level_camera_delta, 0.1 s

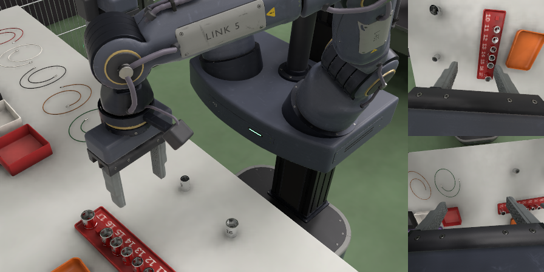R -154 393 649, 0 100 0, 66 0 -75, 110. L -98 480 430, 0 100 0, -69 0 -72, 66. Camera 626, 0 67 74, 100 1 0

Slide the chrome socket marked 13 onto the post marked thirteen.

done
